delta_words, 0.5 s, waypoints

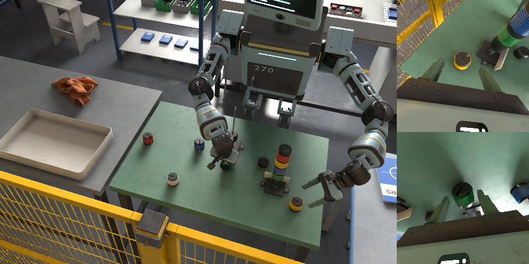R 132 1215 991, 14 94 31, -89 -2 46, 64. L 450 1180 793, -72 69 -3, -4 0 100, 78. Base. Camera 2063, 1 72 70, 100 -1 0

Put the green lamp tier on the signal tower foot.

R right 6 down 26 away 8 tipaway 0 close 1 L right 0
